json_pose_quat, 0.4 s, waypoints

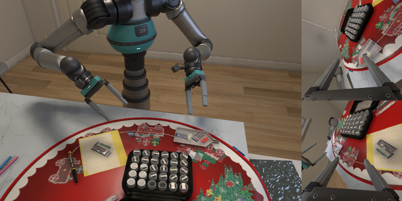R 317 -266 119, 64 41 -65, -20 -73 -65, 80. L 474 -6 120, 73 -46 -50, -61 -13 -78, 80. Camera 970 -541 694, -66 44 -61, 55 83 -1
{"right": {"position": [0.317, -0.266, 0.119], "rotation": [0.301, -0.883, 0.211, -0.291], "gripper": 0.080}, "left": {"position": [0.474, -0.006, 0.120], "rotation": [0.137, -0.578, 0.644, -0.482], "gripper": 0.080}}

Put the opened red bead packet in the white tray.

{"done": true}
